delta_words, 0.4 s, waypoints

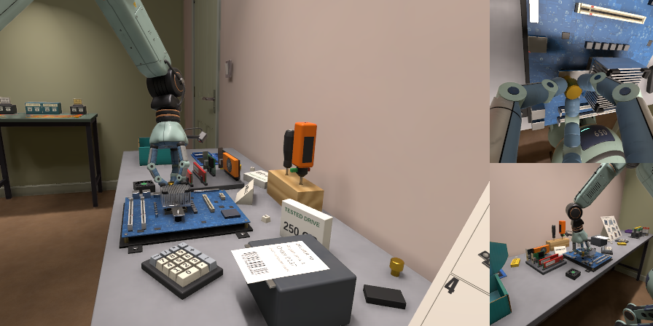R -173 236 705, 11 94 -33, -5 -32 -95, 16, tips 0 -14 144, 15 8 147, -14 9 146. Base. Camera 303, 1 25 97, 100 -4 0

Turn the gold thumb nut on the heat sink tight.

R left 2 up 8 away 3 tipnear 5 ccw 38 tipleft 13 open 3t500499500i502501500m499501500 B500500500
